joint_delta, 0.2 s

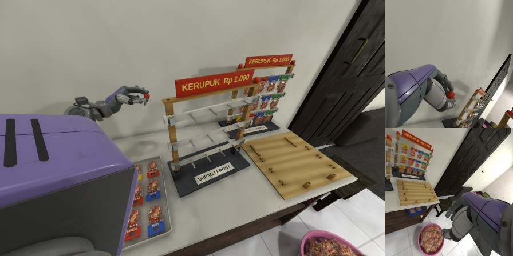R joints 120 84 -44 114 93 -95 24, 421 -361 1177, 6 1 -100, 99 12 6, 30, tips 15 24 124, 21 69 125, 3 69 125, -12 70 121. L joints 3 36 62 106 113 -43 14, 397 522 1061, 78 -61 -13, -62 -72 -33, 17, tips 15 -28 124, 24 -62 125, 6 -60 125, -10 -43 56. Torso joints 385. Base. Head 42 38. Camera 165 58 1277, 59 53 -62, 67 -74 0

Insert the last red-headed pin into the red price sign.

Rt500499500i500501500m500500500r499500501 L560492508488558474480486t501488497i499506498m500505498r500501500 B500500500
